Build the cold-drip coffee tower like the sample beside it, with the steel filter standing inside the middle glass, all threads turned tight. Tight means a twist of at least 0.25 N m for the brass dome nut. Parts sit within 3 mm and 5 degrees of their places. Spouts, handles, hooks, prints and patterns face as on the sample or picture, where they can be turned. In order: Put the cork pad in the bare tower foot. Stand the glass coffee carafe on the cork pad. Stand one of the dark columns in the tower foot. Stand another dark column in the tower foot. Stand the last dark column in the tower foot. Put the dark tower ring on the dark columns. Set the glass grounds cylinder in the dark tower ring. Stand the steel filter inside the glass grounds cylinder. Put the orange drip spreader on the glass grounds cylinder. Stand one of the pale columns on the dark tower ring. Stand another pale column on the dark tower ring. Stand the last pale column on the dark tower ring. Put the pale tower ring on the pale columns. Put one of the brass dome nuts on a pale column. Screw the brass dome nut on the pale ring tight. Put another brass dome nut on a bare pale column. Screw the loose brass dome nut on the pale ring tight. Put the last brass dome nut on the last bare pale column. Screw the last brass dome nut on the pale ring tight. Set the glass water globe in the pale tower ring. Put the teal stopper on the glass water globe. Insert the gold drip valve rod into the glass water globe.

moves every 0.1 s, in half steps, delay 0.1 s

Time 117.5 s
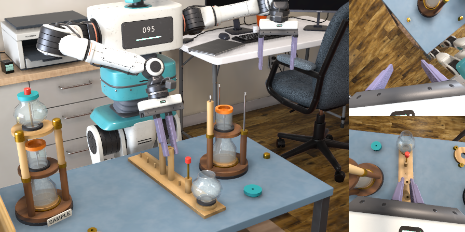C523 R495676578519591462410501456019e412590596 L589639671500600500400500507100e592593743

R500488500
R500476500
R500462500
R501450501
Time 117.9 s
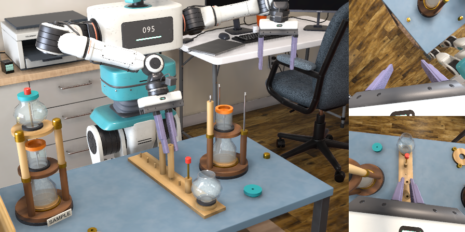C523 R495672578519591462410501456019e411589596 L589639671500600500400500507100e592593743

R507432507
R515416516e508456514
R528412526
R536414534
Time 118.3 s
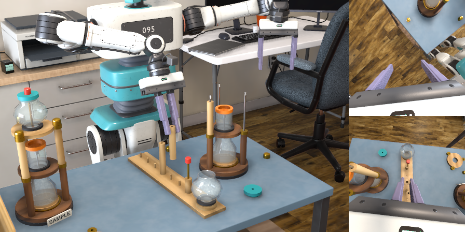C523 R497656581519591462410501456019e411582598 L589639671500600501400500507100e592593743

R541420539
R543422541
R548424546
R550428549
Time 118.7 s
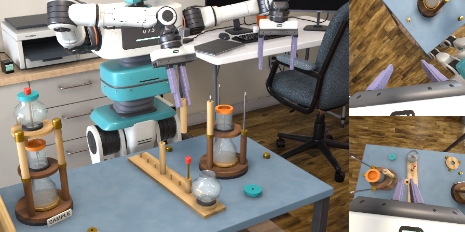C523 R507638590519591462410500456019e419573602 L589639671500600501400500507100e592593743

R552432550
R553434551e556462537
R555436553
R555436553
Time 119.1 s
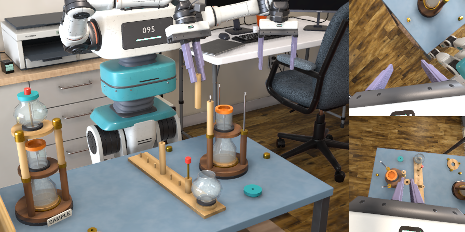C523 R518623601519591462410500456019e431565609 L589639671500600501400500507100e592593743

R556442554
R557446553
R549460547500500500500
R538478536
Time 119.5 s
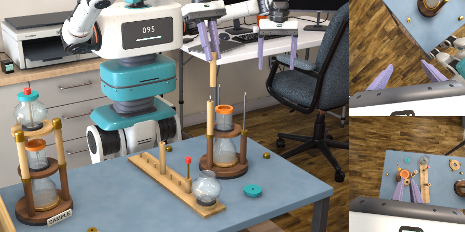C523 R531610613518591462410500456019e444559619 L589639671500600501400500507100e592593743

R522498520
R510510507
R501510501
hold
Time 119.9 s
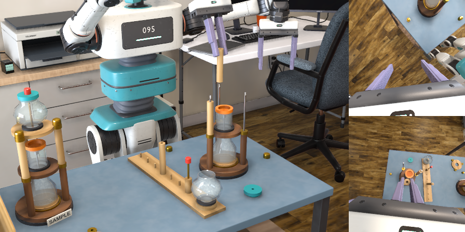C523 R535610617519591462410500456019e450559624 L589639671500600501400500507100e592593743

hold
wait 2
R500504500
R500508500
R501510499
